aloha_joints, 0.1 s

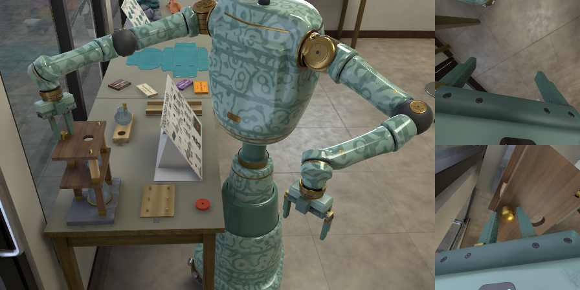R joints 79 28 -68 34 116 -106 -50, 606 -332 312, 1 20 -98, -100 6 0, 34. L joints 26 79 -47 113 98 -89 58, 331 421 225, 0 0 -100, 0 100 0, 110. Torso joints 503. Base. Camera 1099 753 1051, -62 -53 -58, -67 74 3
[0.461, 1.376, -0.816, 1.974, 1.707, -1.552, 1.019, 1.00, 1.373, 0.492, -1.183, 0.594, 2.017, -1.854, -0.867, 0.31, 0.503, 0.000, 0.000, 0.000]

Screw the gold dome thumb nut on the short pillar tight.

[0.461, 1.377, -0.816, 1.973, 1.707, -1.551, 1.017, 1.00, 1.380, 0.488, -1.230, 0.654, 1.954, -1.857, -0.794, 0.31, 0.503, 0.000, 0.000, 0.000]
